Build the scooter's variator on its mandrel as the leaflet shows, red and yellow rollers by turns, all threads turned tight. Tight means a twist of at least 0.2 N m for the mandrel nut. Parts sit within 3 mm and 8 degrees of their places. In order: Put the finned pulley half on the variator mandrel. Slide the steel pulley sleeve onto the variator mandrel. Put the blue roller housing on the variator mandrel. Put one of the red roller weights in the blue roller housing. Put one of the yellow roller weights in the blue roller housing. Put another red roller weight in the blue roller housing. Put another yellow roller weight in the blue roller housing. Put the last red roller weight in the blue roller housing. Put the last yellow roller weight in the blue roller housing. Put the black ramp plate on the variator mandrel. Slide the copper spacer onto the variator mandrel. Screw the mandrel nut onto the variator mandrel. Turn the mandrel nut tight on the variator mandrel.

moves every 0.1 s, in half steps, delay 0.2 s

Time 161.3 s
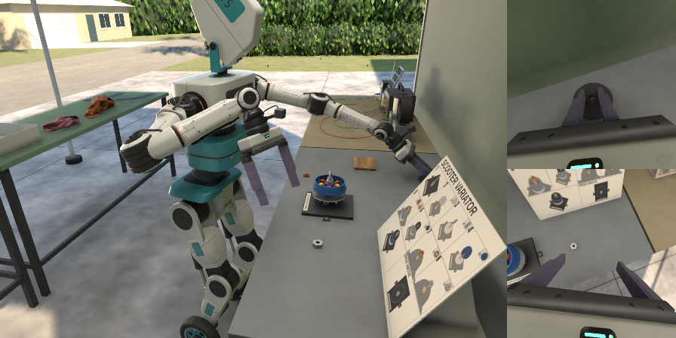C523 R513611463531591472433500426126e425575457 L672651567570562464454500411031e564588632

L436436474502512501500
L414454467501514503500
L403468462499514502500
L401474461500512500500e498478539
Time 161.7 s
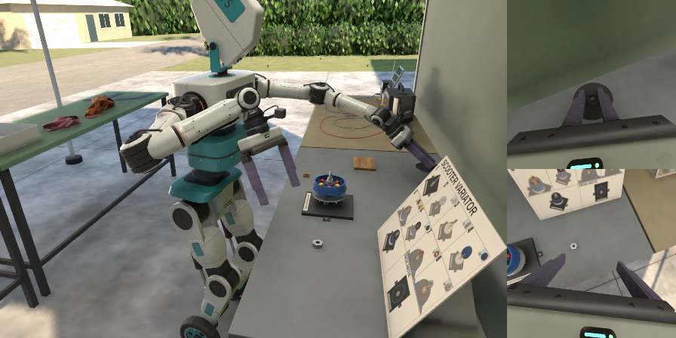C523 R513611463531591472433500426126e425575457 L664636564567562459448501415031e566579644

L402474459500512500500
L401474458499512502500
L401474458499512502500
L402474459499514502500
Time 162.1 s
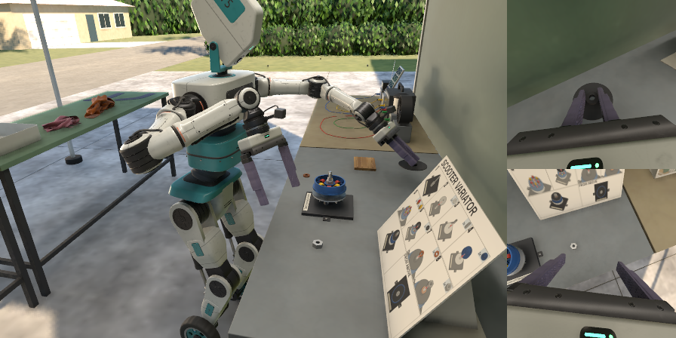C523 R513611463531591472433500426126e425575457 L643630556563562454440501420031e566575653

L401474458500514500500e501484498
L400474460500512500500
L400474460500512500500
L402474459499512502500
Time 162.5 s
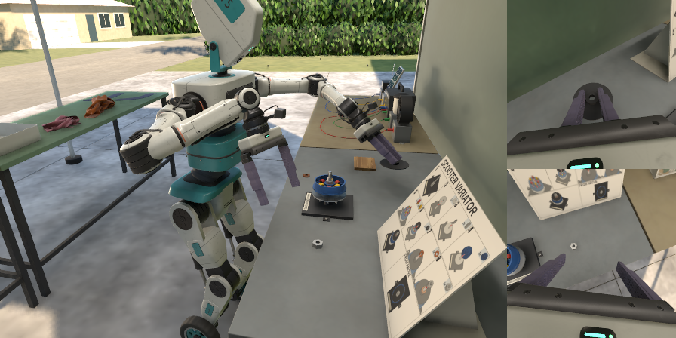C523 R513611463531591472433500426126e425575457 L621624547558563448433501426031e566573655

L402474459499514502500
L402474459500514500500e503486471
L401476461500512500500e503484463
L401482461500512500500e503490463
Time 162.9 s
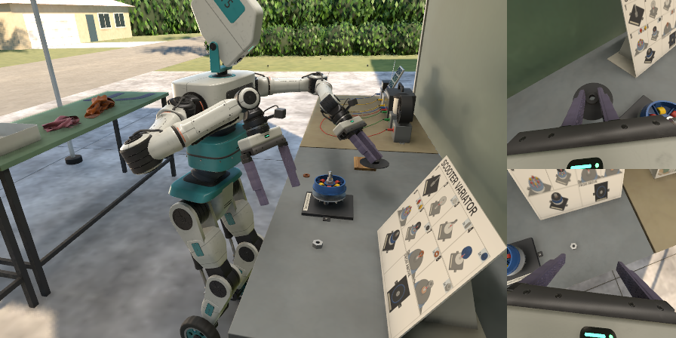C523 R513611463531591472433500426126e426575457 L600619538553563443426500433031e566571652

L403490462498512499500e501498455
L407496462498512499500e501502455
L417502466499510502500e500504457
L430508472499508502500e497504457
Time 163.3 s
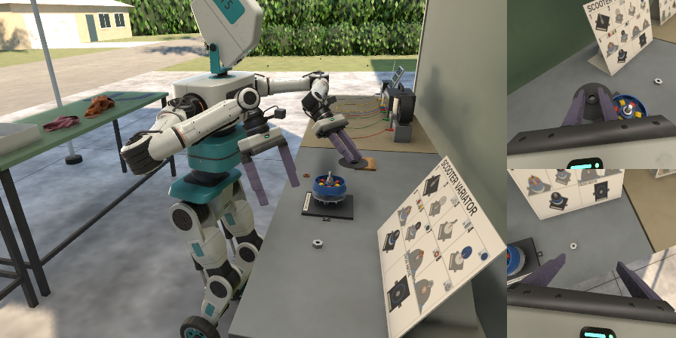C523 R513611463531591472433500426126e426576457 L578615529548562438421501439031e567569643

L447506479498508499500
L461504486
L475502491500504500500
L487502494
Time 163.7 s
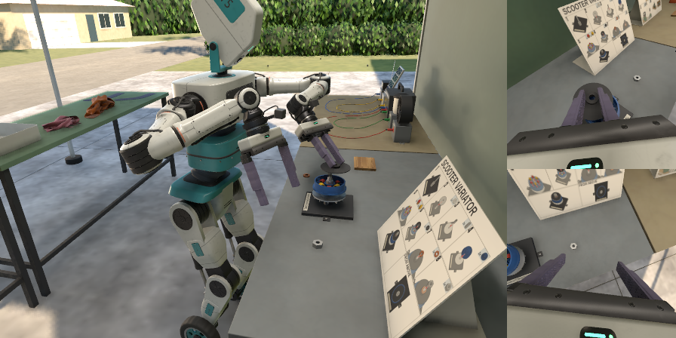C523 R513611463531591472433500426126e425575457 L563616523544562435417500445031e567570635

L494500498
hold
L500498500
hold
